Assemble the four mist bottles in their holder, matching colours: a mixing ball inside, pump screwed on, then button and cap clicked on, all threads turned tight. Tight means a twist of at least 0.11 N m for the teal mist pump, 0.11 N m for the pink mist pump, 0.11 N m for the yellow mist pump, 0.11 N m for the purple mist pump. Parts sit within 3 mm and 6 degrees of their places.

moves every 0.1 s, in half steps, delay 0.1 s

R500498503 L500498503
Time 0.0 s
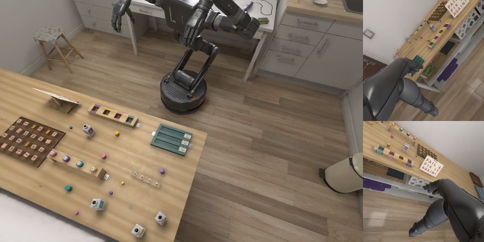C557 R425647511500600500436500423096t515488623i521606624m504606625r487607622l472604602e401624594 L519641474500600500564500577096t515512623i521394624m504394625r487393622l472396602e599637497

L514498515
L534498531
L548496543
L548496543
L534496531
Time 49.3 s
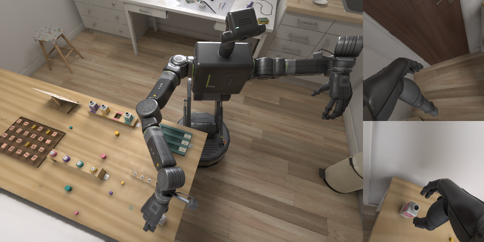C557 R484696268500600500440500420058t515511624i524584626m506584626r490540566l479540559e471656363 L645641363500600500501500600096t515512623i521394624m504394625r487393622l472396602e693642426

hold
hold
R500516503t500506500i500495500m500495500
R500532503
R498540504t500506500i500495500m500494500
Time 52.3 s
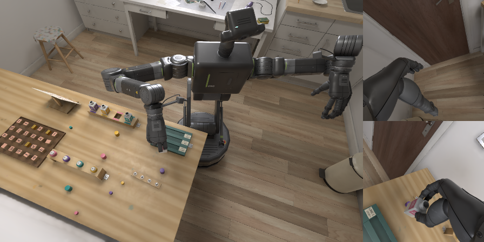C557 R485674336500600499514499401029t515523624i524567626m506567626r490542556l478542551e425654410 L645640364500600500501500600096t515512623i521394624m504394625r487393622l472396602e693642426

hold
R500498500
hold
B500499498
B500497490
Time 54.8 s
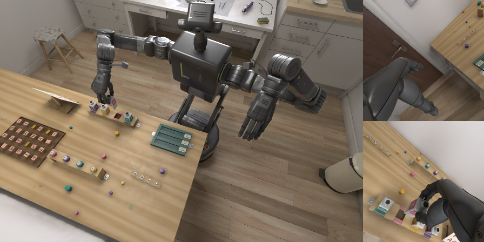C557 R416676398500600500466500406029t514523624i524567626m506567626r490543556l478542551e399654491 L566640341500600500550500586096t515512623i521394624m504394625r487393622l472396602e639642371

R495572507t502518495
R495584510
R497576508
R497554506
R500526503
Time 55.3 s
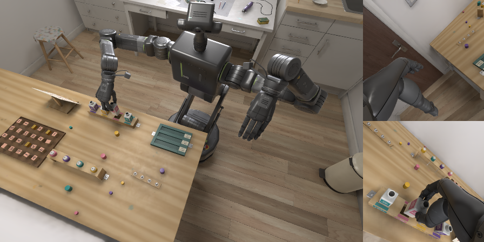C557 R414694399500600500466500406029t515523624i524567626m506567626r490543556l478542551e400659496 L566640341500600500550500586096t515512623i521394624m504394625r487393622l472396602e639642371

hold
R500500500
hold
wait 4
R501498499
hold
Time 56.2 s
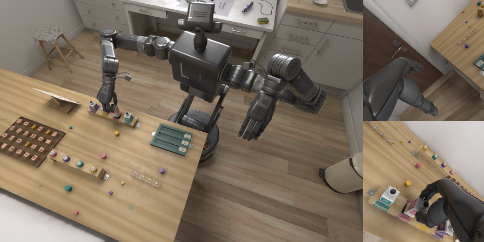C557 R414696399500600500466500406029t515523624i524567626m506567626r490543556l478542551e400659497 L566640341500600500550500586096t515512623i521394624m504394625r487393622l472396602e639642371

hold
hold
R501504499499500499500
R501510499
R501520499497500500500
R500526500
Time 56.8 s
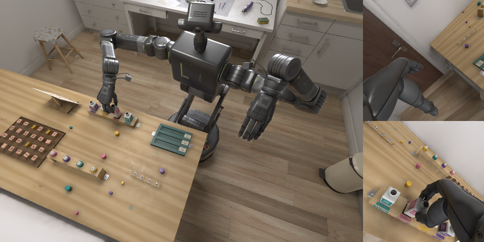C557 R415697399501600500466500406029t515523624i524567626m506567626r490543556l478542551e400660497 L566640341500600500550500586096t515512623i521394624m504394625r487393622l472396602e639642371

R501530501
R499526501
R500522500
R500518500
R501512501
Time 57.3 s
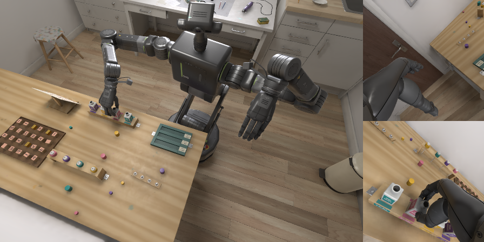C557 R415704399500600499466499406029t515523624i524567626m506567626r490543556l478542551e400661498 L566640341500600500550500586096t515512623i521394624m504394625r487393622l472396602e639642371

hold
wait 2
R500498500t501509498i499496499m500495498
R500496500t500499500i500499500m500499500
Ri500501500m500501500
R500492500t500499500i500502500m500502500
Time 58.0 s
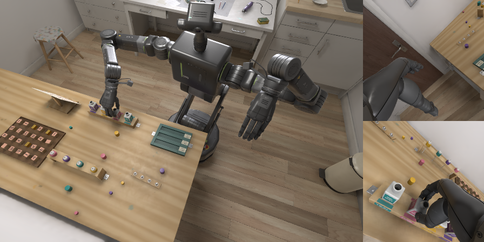C557 R415705399500600499466499406032t515521624i524567626m506567626r490543556l478542551e400661498 L566640341500600500550500586096t515512623i521394624m504394625r487393622l472396602e639642371

R500480500t500499500i500503500m500503500
R500464500t500498500i500503500m500503500
R500450500t500493500i500509500m500509500r500499502l500499501
R500442500503500500500t500495500r500498506l501498505
R500448500t501497500l500499504
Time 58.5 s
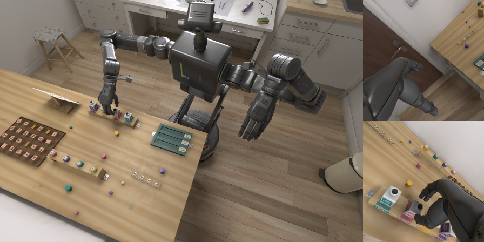C557 R415699399500600498466499406040t514518624i524573626m507573626r490542557l478541551e400660498 L566640341500600500550500586096t515512623i521394624m504394625r487393622l472396602e639642371

R500460500l500499502
R500478503m500500499r500500502l500500502
Rr500500502
Rt500501500
R500500500r500500502l501500502
Rr500500502
